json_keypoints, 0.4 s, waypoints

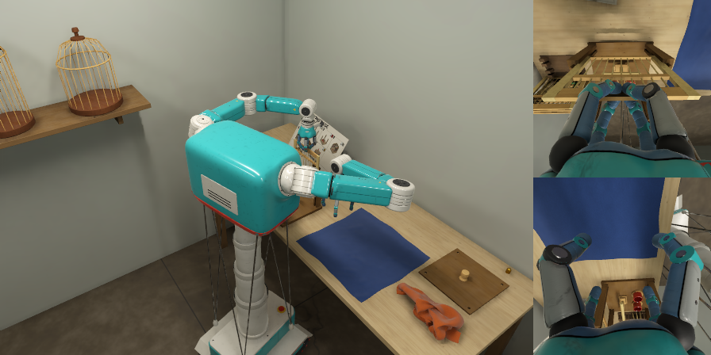R 287 -269 235, 1 -1 -100, -43 90 -1, 100, tips 0 -57 123, 56 0 123, 0 56 123, -56 0 123. L 477 42 308, -1 -1 -100, 49 -87 1, 7, tips 0 9 123, 10 0 122, 0 -11 122, -11 0 123. Base. Camera -884 -936 1353, 60 55 -59, 66 -75 -2
{"right": {"points": [285.9, -267.8, 355.0, 312.5, -322.8, 235.6, 261.6, -214.6, 234.4], "thumb": [0.0, -56.7, 122.9], "index": [56.3, 0.0, 123.3], "middle": [0.0, 56.3, 123.5], "ring": [-56.2, 0.0, 123.2]}, "left": {"points": [477.9, 43.3, 427.7, 483.7, 29.9, 307.8, 470.2, 53.7, 307.6], "thumb": [0.0, 9.4, 122.7], "index": [9.6, 0.0, 122.4], "middle": [0.0, -11.4, 121.9], "ring": [-11.1, 0.0, 122.6]}, "base": [0.0, 0.0, 0.000]}

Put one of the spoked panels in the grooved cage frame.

{"right": {"points": [285.7, -267.8, 355.0, 312.4, -322.9, 235.7, 261.4, -214.5, 234.4], "thumb": [0.0, -56.9, 122.9], "index": [56.7, 0.0, 123.3], "middle": [0.0, 56.6, 123.5], "ring": [-56.3, 0.0, 122.9]}, "left": {"points": [478.2, 44.3, 416.7, 482.1, 34.1, 296.7, 472.3, 51.5, 296.6], "thumb": [-2.0, -4.7, 114.5], "index": [-7.4, -1.0, 112.3], "middle": [-5.0, 9.5, 107.4], "ring": [10.9, -1.0, 108.5]}, "base": [0.1, 0.0, 0.000]}
